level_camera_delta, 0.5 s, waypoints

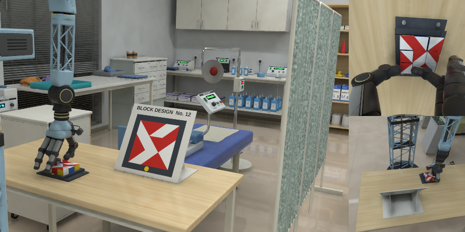R -445 519 1544, -2 100 0, -46 -1 -89, 22, tips 0 -25 158, 30 110 169, 0 20 160, -30 106 171. Camera 559, 1 20 98, 100 -3 0

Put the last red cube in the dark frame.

R500501500500500500511t500494500i500508494m500507500r500511493
